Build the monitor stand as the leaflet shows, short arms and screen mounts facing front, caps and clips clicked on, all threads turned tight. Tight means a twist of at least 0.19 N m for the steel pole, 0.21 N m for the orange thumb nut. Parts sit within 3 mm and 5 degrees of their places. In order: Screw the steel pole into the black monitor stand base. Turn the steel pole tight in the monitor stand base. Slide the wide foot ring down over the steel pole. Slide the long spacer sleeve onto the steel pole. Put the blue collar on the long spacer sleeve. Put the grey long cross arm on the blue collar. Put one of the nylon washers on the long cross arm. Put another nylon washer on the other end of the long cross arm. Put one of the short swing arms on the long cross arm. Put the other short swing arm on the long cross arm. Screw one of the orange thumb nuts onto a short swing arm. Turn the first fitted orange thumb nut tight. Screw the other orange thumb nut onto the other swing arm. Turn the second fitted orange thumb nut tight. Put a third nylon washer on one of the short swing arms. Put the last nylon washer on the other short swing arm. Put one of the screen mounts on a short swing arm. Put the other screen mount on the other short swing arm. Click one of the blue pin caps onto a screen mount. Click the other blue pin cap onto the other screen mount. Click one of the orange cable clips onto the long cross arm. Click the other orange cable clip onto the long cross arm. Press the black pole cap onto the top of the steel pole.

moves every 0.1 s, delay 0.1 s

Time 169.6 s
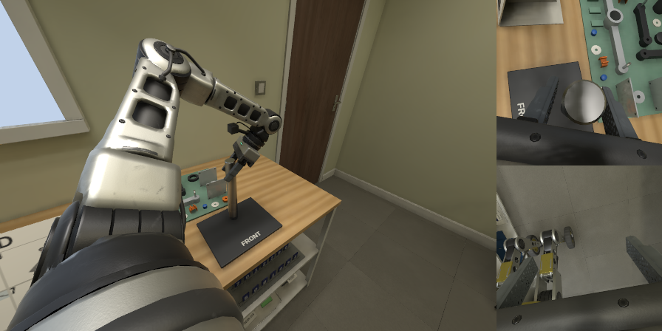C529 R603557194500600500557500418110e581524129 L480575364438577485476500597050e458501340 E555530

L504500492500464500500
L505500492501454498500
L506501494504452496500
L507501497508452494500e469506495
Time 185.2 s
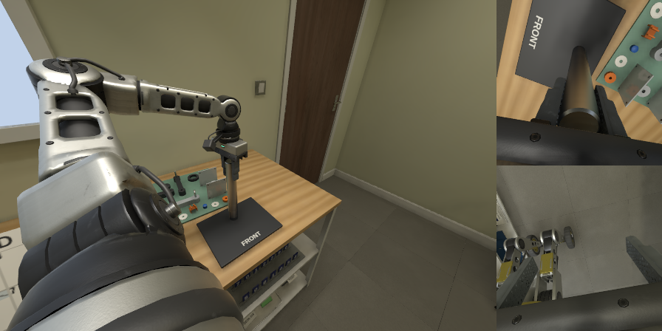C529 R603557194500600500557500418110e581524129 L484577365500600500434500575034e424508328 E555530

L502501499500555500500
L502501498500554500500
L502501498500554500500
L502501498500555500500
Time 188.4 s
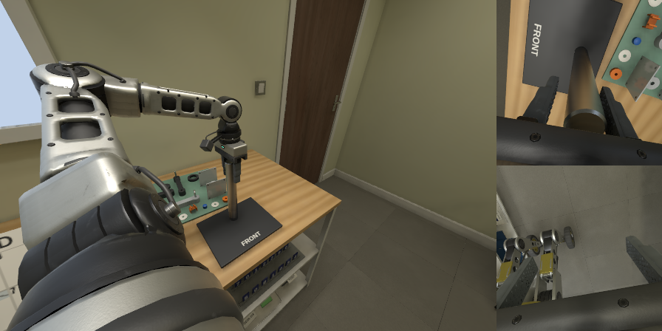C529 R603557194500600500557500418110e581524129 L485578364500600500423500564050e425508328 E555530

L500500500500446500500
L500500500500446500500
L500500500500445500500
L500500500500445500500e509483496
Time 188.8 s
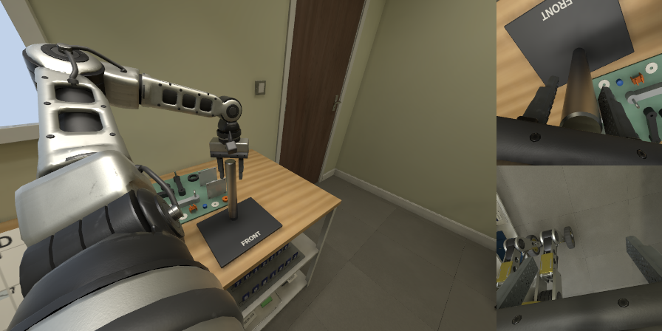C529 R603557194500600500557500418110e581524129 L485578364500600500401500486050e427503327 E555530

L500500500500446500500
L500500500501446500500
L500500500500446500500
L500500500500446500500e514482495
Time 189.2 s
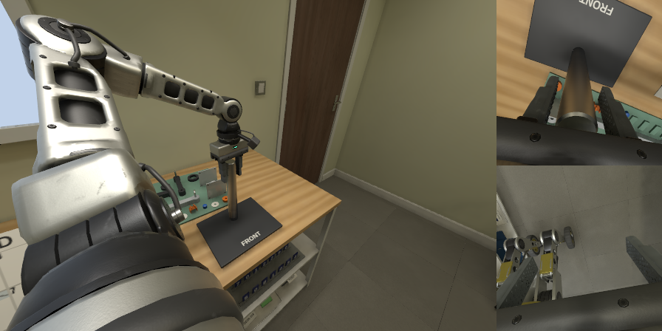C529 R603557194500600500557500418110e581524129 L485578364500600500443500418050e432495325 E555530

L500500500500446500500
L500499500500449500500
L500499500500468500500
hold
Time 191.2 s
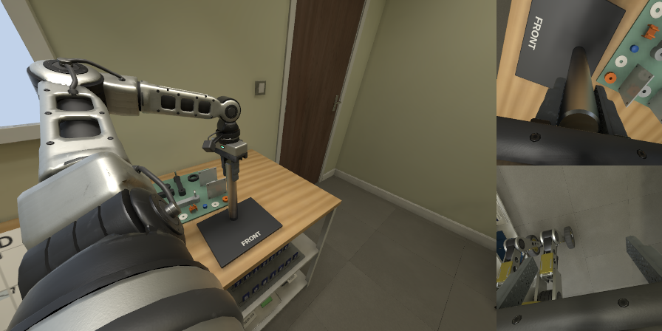C529 R603557194500600500557500418110e581524129 L484578365500600500443500582034e424510328 E555530

L502500499500554500500
L503500499500555500500
L503500499500555500500
L503500498500555500500
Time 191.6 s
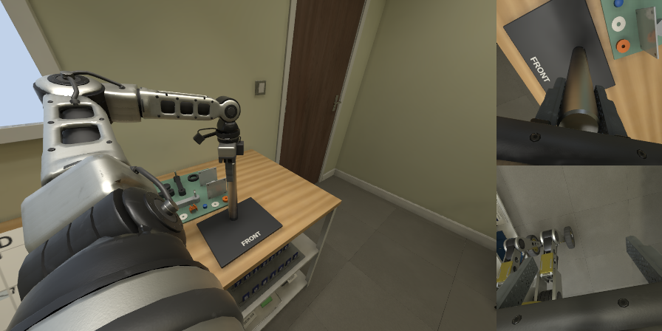C529 R603557194500600500557500418110e582524129 L484578365500600500522500597034e423514329 E555530

L503500498500555500500e500505502
L503500497500555500500
L503500497500555500500
L502500497500555500500
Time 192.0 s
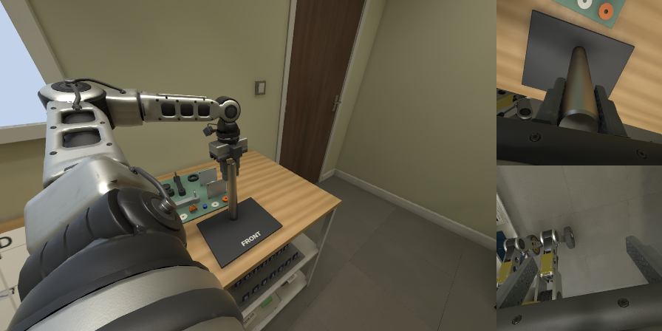C529 R603557194500600500557500418110e581524129 L484578366500600500587500549034e422517329 E555530

L502500496500554500500
L502500496500554500500
L502500496500555500500
L501500496500551500500
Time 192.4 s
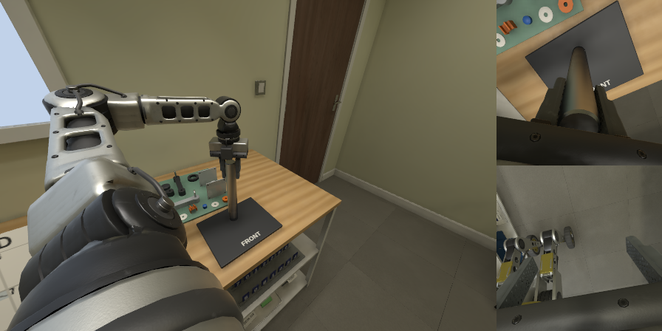C529 R603557194500600500557500418110e581524128 L485578366500600500595500469034e422519330 E555530

L501500496500532500500
hold
L500500496500502500500
hold
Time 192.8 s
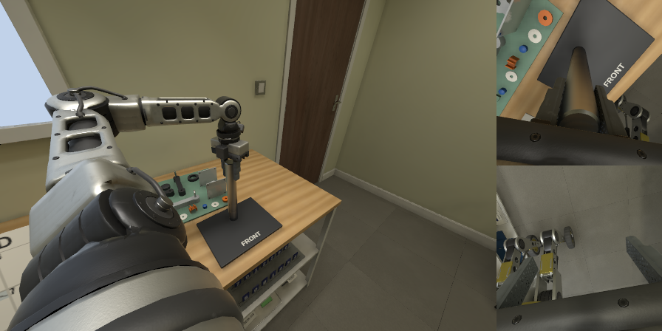C529 R603557194500600500557500418110e581524128 L485578366500600500582500443034e422520330 E555530

hold
L500500495500476500515
L500500494500453501500
L500500495500445501500
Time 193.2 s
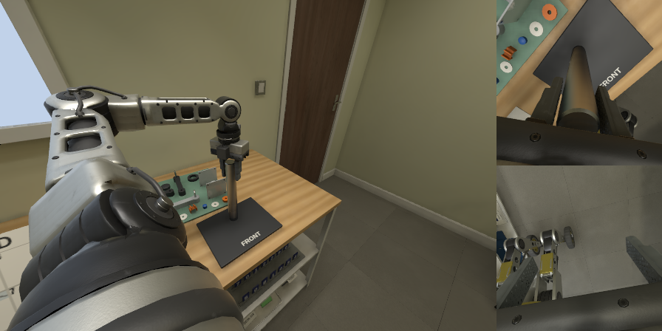C529 R603557194500600500557500418110e581524129 L485578365500600500593500464049e422520330 E555530

L500500499500445500500
L500501500500445500500e501491498
L500500500500445500500
L500499500501446500500
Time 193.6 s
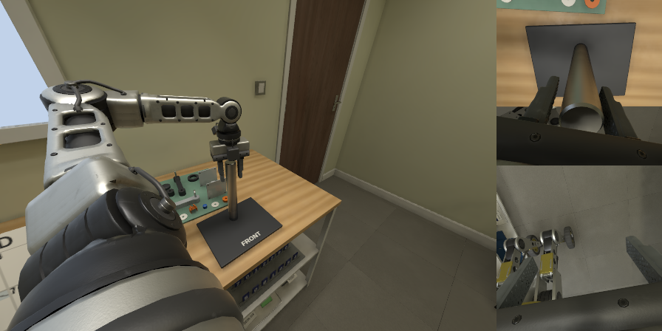C529 R603557194500600500557500418110e581524129 L485578364500600500584500555049e422516329 E555530

L500500500500446500500
L500500500500445500500
L500500501500445501500
L500500500500445501500
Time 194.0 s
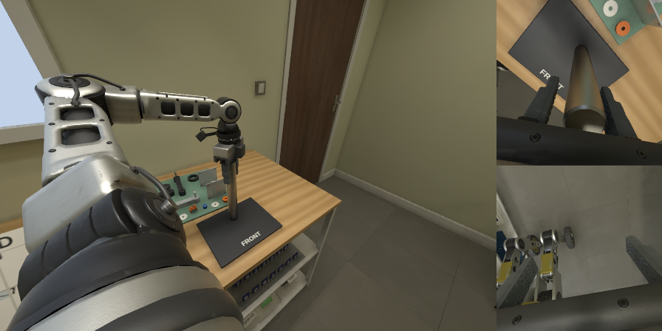C529 R603557194500600500557500418110e581524129 L485578364500600500516500599049e423514329 E555530

L500500500500445500500
L500500500500446500500e503488497
L500500500501446500500
L500500500501445500500
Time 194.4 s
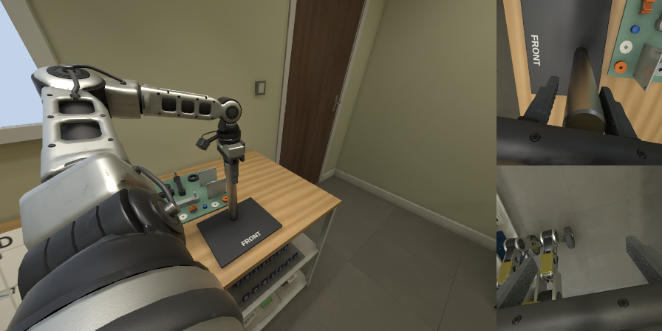C529 R603557194500600500557500418110e581524129 L485578364500600500438500578049e424509328 E555530

L500500500500445500500
L500500500500446500500
L500500500500446500500e506486497
L500500500500446500500
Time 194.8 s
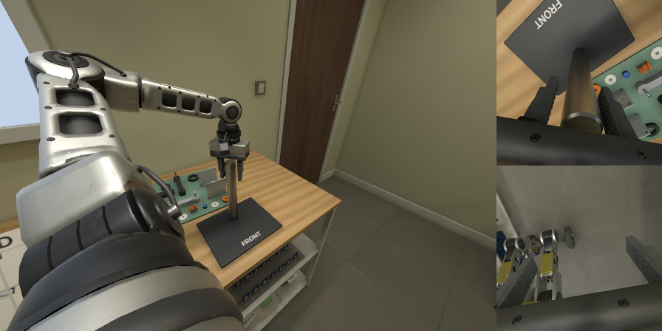C529 R603557194500600500557500418110e581524129 L485578364499600500400499507049e426504327 E555530

L500500500500445500500
L500500500500445500500
L500499500501446500500e511482495
L500500500501446500500
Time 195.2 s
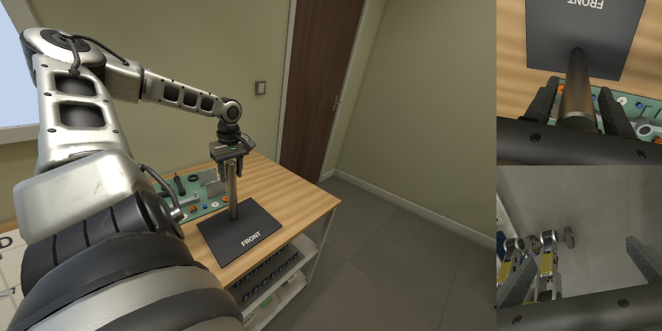C529 R603557194500600500557500418110e581524129 L485579364500600500421499438049e429500326 E555530

L500500500500445500500
L500500500500445500500e515483495
L500500500500450500500
L500500500500469500500
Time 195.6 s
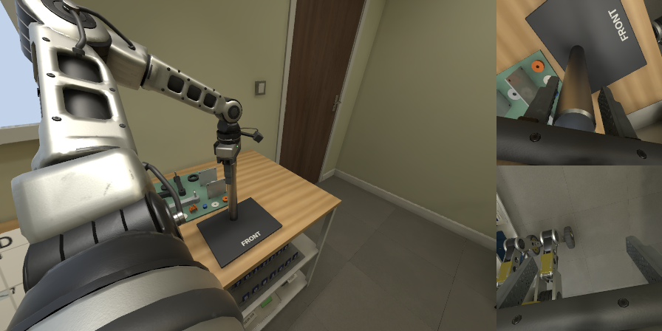C529 R603557194500600500557500418110e581524129 L485578364499600500492500400049e435492324 E555530

hold
L500500500
L500500500500500500500
hold
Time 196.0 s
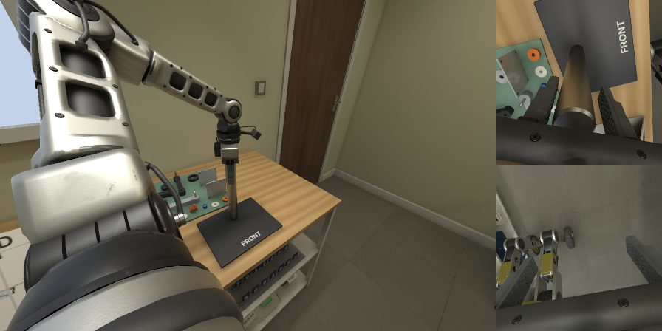C529 R603557194500600500557500418110e581524129 L485578364500600500510500401049e437489323 E555530

L500500500500504500481
L500500501500523500500
L500499502500544499500e487514504
L501499498500553499494
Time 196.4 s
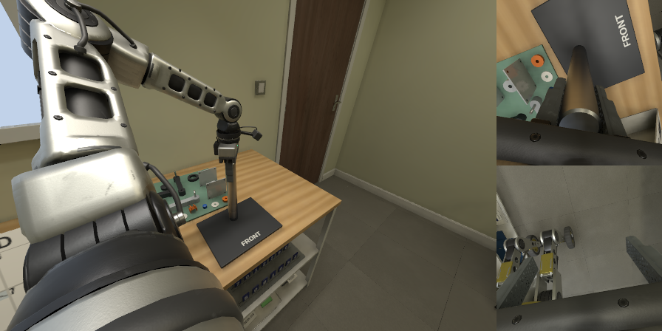C529 R603557194500600500557500418110e581524128 L485578365500600500477500403034e434493324 E555530

L501499498500555500500
L501499498500556500493
L501499498500556500504e490516504
L501499498500555500500
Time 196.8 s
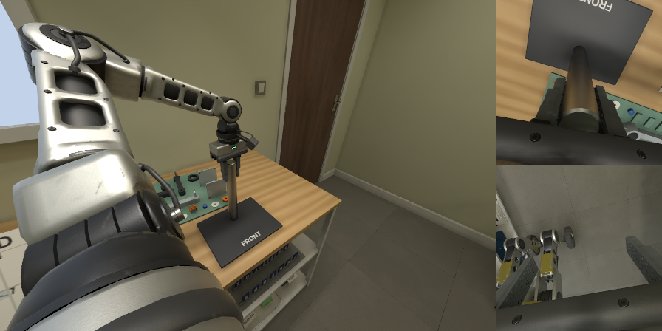C529 R603557194500600500557500418110e581524129 L485578365500600500412500452034e429500326 E555530

L501499498500555500500
L501499498500556500500
L501500498500556500500e495512503
L501500498500555500500
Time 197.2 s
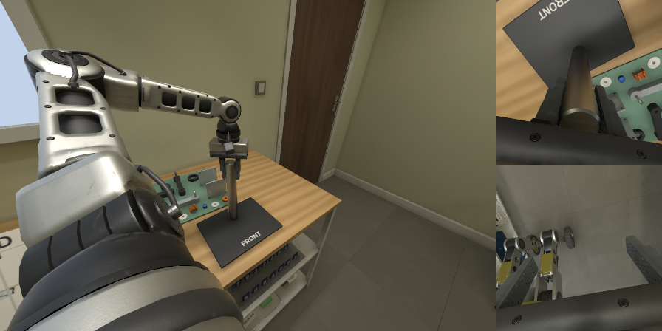C529 R603557194500600500557500418110e581524129 L485578365500600500403500523034e426506327 E555530

L502500498500555500500
L502500498500556500500
L502500498500556500500
L502500498500555500500
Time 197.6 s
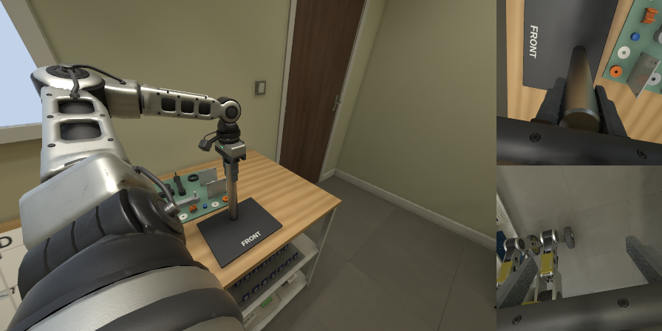C529 R603557194500600500557500418110e581524129 L485578365500600500460500592034e424512328 E555530

L502500498500556500500
L502500498500557500500
L500500500500495500500
L499500500
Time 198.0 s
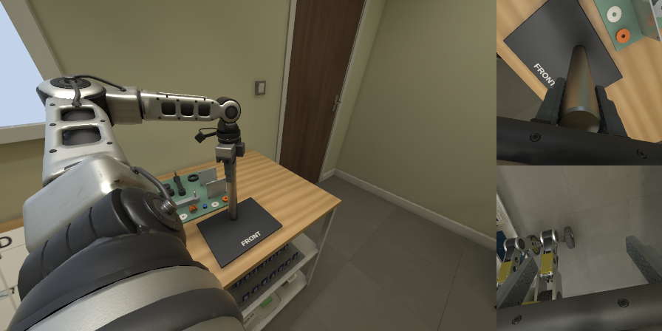C529 R603557194500600500557500418110e581524129 L485578365501600500506500600034e423514329 E555530

hold
hold
hold
L500499499500506501490
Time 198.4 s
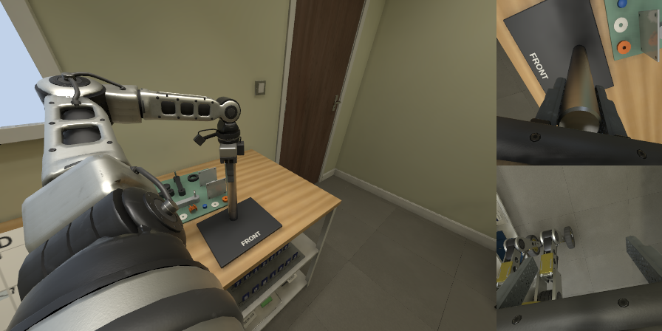C529 R603557194500600500557500418110e581524129 L485578365501600500496500600034e423514329 E555530

L499499498500513501500
L499499498500516501500
L499499498500516501500
L499499498500517501500
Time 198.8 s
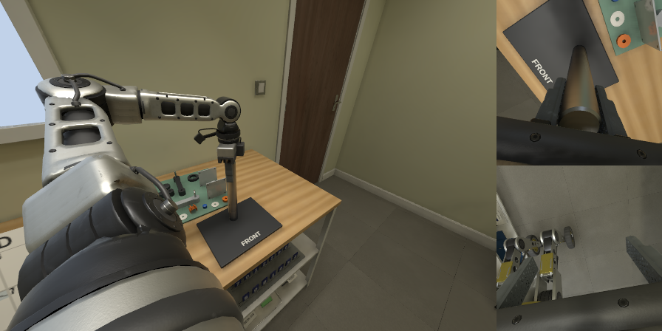C529 R603557194500600500557500418110e581524129 L485578365500600500515500599034e423515329 E555530

L499499498500516501500
L499499498500510501500
hold
hold
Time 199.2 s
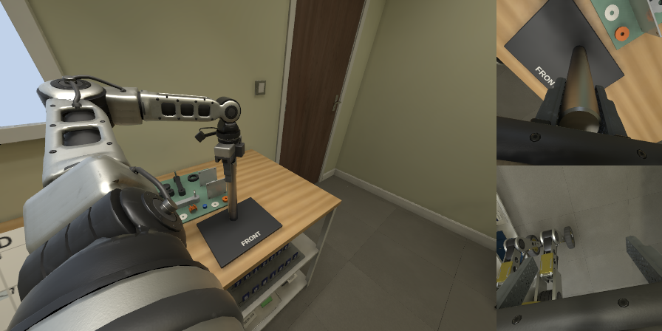C529 R603557194500600500557500418110e581524129 L484578365500600500527500596034e422515329 E555530

L500500499500500500500
hold
hold
hold
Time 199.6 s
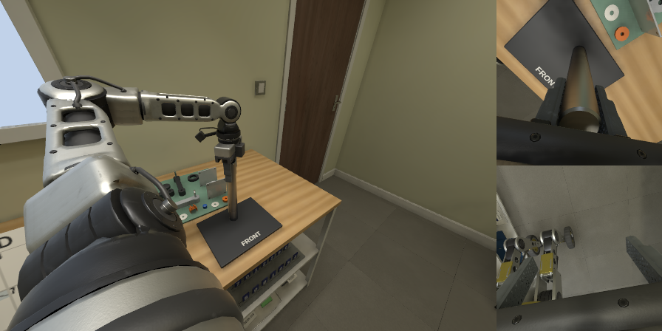C529 R603557194500600500557500418110e581524129 L485578365500600500527500596034e423515329 E555530

L500500500
hold
hold
hold
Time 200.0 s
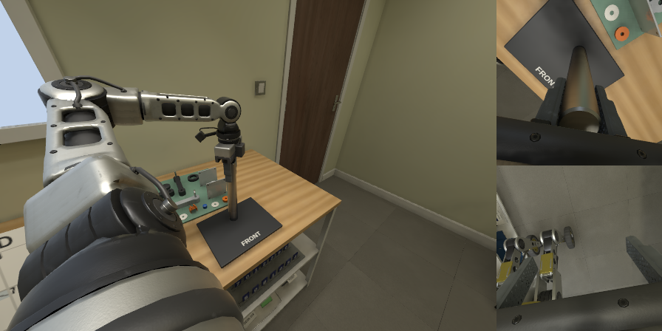C529 R603557194500600500557500418110e581524129 L485578365500600500527500596034e423515329 E555530

L500500500500500500517
hold
hold
hold
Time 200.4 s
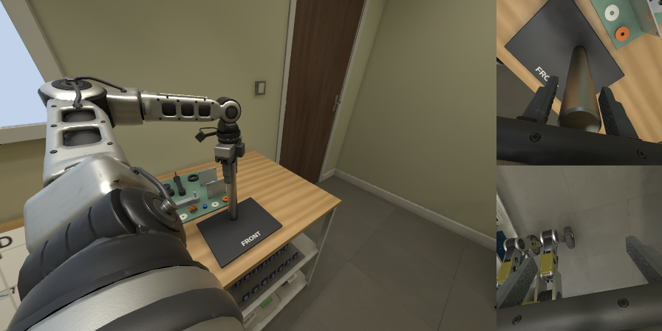C529 R603557194500600500557500418110e581524129 L485578365500600500527500596051e423515329 E555530

hold
L500491499500503500500
L500476498500504500500
L498463500500502501500
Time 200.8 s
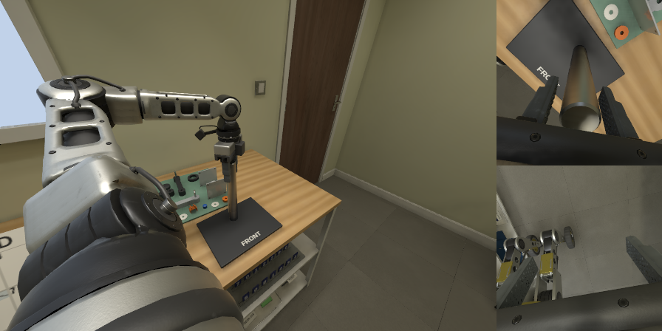C529 R603557194500600500557500418110e581524129 L485574365500600500530500595051e422515329 E555530

L496455503500501502500
L485461513502502506500
L470476525504505512500
L459489533505506516500e505487498
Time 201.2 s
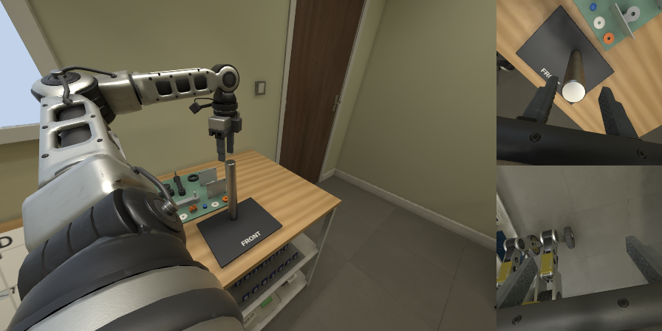C529 R603557194500600500557500418110e581524129 L477558371490599504534500594051e424512329 E555530

L456497537507507517500e504487497
L455500538508507518500e504490498
L455500538508507518500e504492499
L456500538508507517500
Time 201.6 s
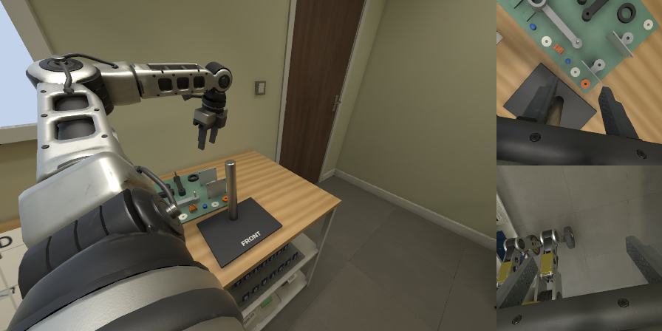C529 R603557194500600500557500418110e581524129 L460557385469594514542500591051e425508328 E555530

L456499538509507517500
L456499538510507517500
L456499539511507517500
L457499539511507516500
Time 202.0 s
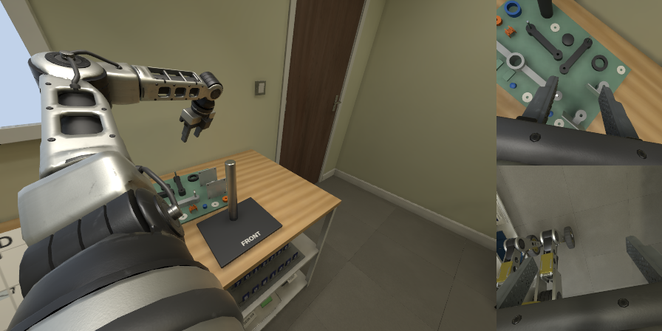C529 R603557194500600500557500418110e581524129 L439556404447578533552500585051e426506328 E555530

L459499538511508516500
L465499532509507514500
L473499525507505510500
L483500516505503506500
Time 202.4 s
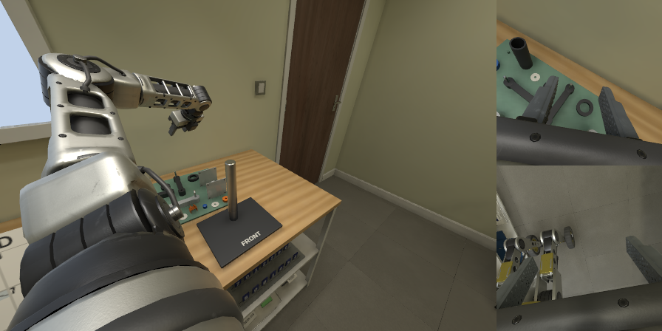C529 R603557194500600500557500418110e581524129 L425555417437563546559501581051e427507329 E555530

hold
L499500501501501501500
hold
hold
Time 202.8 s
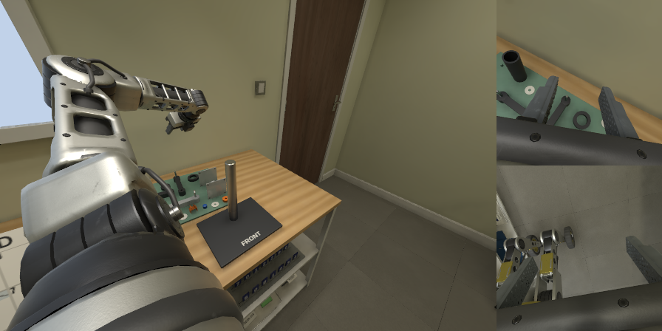C529 R603557194500600500557500418110e581524129 L422555420436558549561500579051e427508329 E555530

R498507495500503500500
R495517486500507500500
R492527477500511500500
R490535471500514500500e478548482
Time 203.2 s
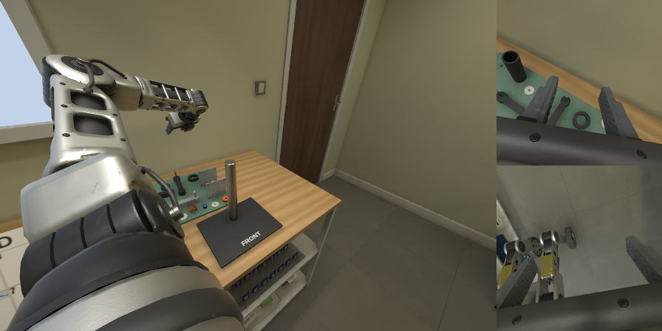C529 R601564188500600500549500413110e578535125 L422555420436558549561500579051e427508329 E555530

R489539467500516500500e466544480
R488540465500517500500e457535480
R488539466500517500500e451525480
R488540466500517500500e447514482
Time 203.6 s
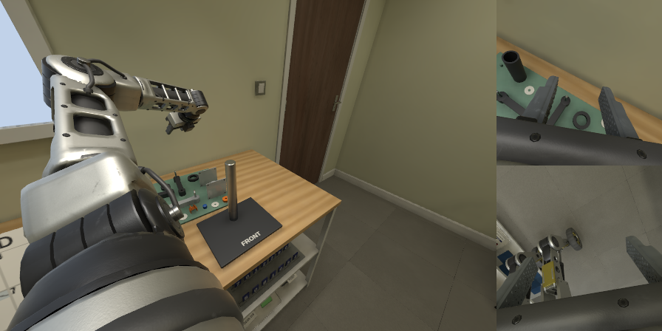C529 R596582174500600501525501403110e560551116 L422555420436558549561500579051e427508329 E555530

R488540466499517500500e447501484
R488539466499517500500e449493487
R489539467500516500500
R489540466500516500500
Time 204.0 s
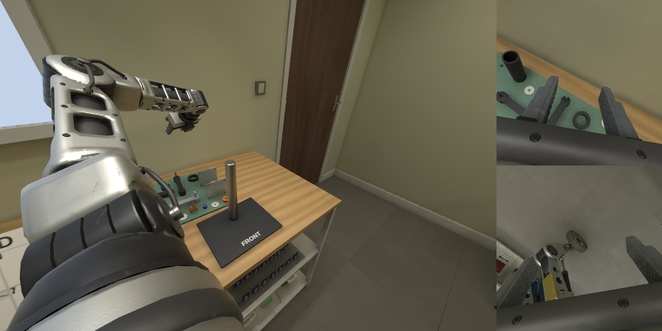C529 R591600158500600500499500400110e537551110 L422555420436559549561500579051e427508329 E555530

R488540466500517500500e461504501
R488540467500517500500e468497501
R489539468500516500500e478484499
R489538468500516500500e489476498
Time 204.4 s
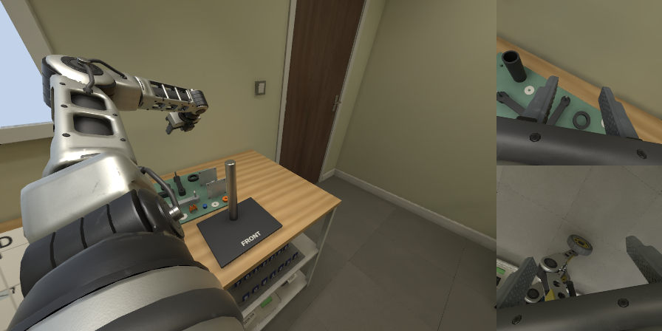C529 R586617144500600500474500403110e523548110 L422555420436559549561500579051e427508329 E555530

R490533472500514500500e496475497
R492525478500511500500e501482498
R495515486499507500500e501491499
Re502498500
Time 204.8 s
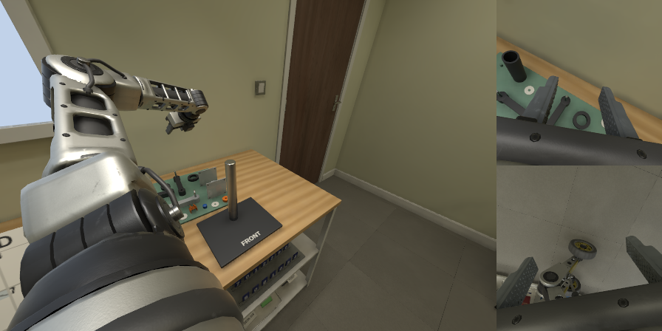C529 R582629134500600500458500409110e523541110 L422555420436558549561500579051e426508329 E555530

hold
hold
hold
L500500500
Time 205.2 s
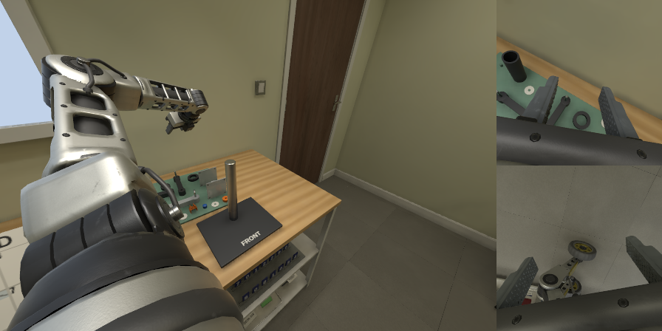C529 R582629133500600499457499410110e523540110 L422555420436558549561500579051e427508329 E555530

hold
B504500499
B511500498
B518500497
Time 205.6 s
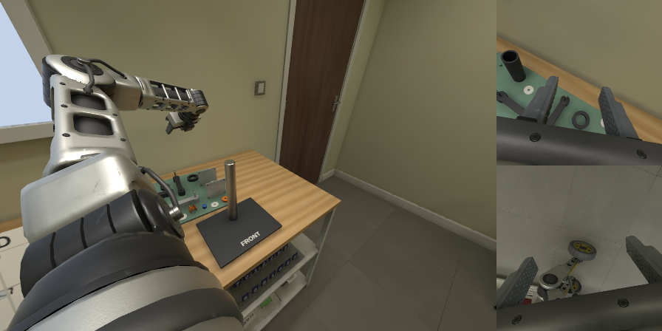C529 R582629134500600500457500410110e523540110 L422555420436559550561500579051e427508329 E555530

B525500496
B532500494
B538500493
B544500492
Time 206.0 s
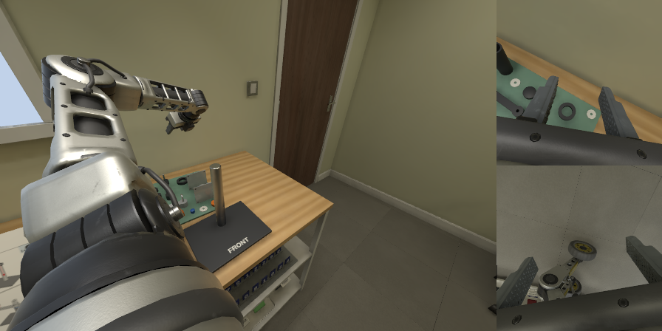C529 R582629134500600500457500409110e523540110 L422555420436559550561500579051e427508329 E555530

B549499492
B554499491
R501501500 B558499490
B562500489
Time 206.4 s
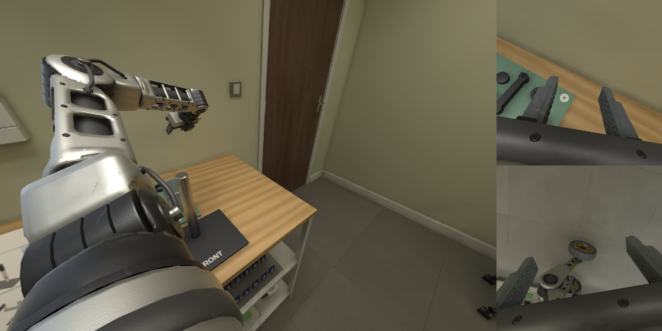C529 R582629134500600500457500409110e523540110 L422555420436559549561500579051e427508329 E555530

B565500488
B567499488
R500500500 B569499487
B570499487
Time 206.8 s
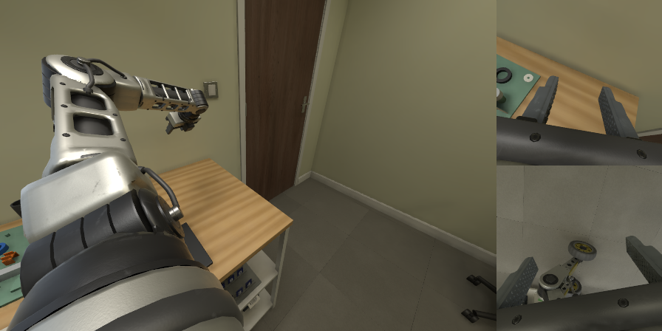C529 R582629134500600500458500409110e523540110 L422555420436558549561500579051e427508329 E555530

B570499487
B570499488
B569499488
B567499488
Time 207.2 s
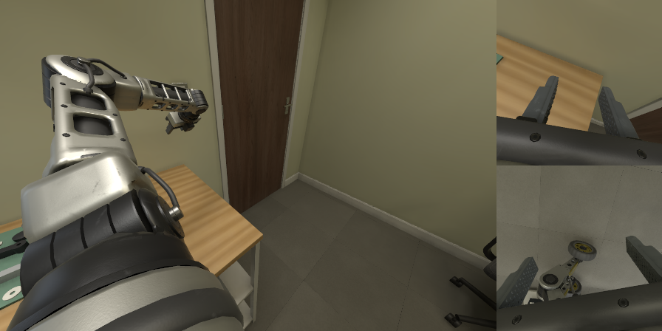C529 R582629134500600500458499409110e523540109 L422555420436558549561500579051e426508329 E555530

B565500488
B562500489
B558499490
B553499491
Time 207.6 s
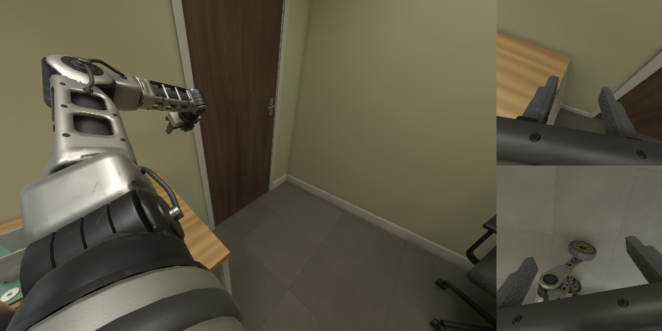C529 R582629133500600499458499409110e523540109 L422555420436559549561500579051e426508329 E555530

B548500491
B543500492
B537500494
B531500495
